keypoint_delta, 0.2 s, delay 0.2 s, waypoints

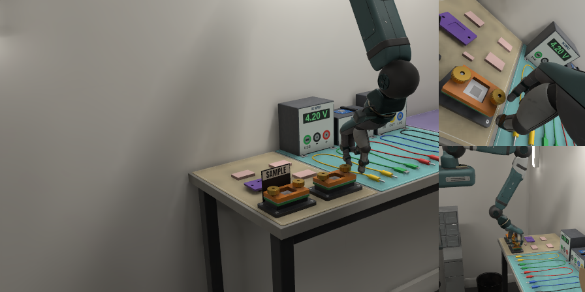R 282 377 1031, 0 100 0, -36 0 93, 16, tips 15 25 124, 15 69 126, 7 43 74. Camera 430, -2 29 96, 100 8 0

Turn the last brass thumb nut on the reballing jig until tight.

R459500506500500506501500497t500501500i500499499m500501500
